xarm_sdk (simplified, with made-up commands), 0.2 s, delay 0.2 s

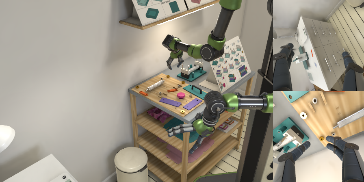R 255 -652 136, 6 -24 -97, 98 19 2, 43, tips 0 -31 146, 12 29 147, -12 29 146. L 417 191 197, 76 -7 -65, -64 6 -76, 126, tips 0 75 145, 12 -74 147, -12 -74 147. Base. Camera 657 1027 996, -6 -85 -52, -99 10 -6
right.set_servo_cartesian([254.5, -651.9, 136.1, 179.0, 14.6, 100.7])
right.set_gripper_position(287)
right.move_thumb(0.0, -30.7, 145.8)
right.move_index(11.5, 28.8, 146.6)
right.move_middle(-11.5, 29.1, 146.5)
left.set_servo_cartesian([416.8, 191.1, 197.5, -130.2, 0.1, -95.0])
left.set_gripper_position(850)
left.move_thumb(0.0, 75.2, 145.4)
left.move_index(11.5, -74.0, 146.6)
left.move_middle(-11.5, -74.0, 146.6)
base.move(0.0, 0.0, 0.0)

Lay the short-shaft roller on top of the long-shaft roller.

right.set_servo_cartesian([323.1, -633.4, 112.0, 176.5, 9.6, 80.5])
right.set_gripper_position(286)
right.move_thumb(0.0, -30.6, 145.9)
right.move_index(11.5, 28.7, 146.5)
right.move_middle(-11.5, 28.8, 146.4)
left.set_servo_cartesian([416.7, 191.1, 197.5, -130.2, 0.0, -95.0])
left.move_index(11.5, -74.1, 146.5)
left.move_middle(-11.5, -74.1, 146.5)
base.move(0.0, 0.1, 0.0)
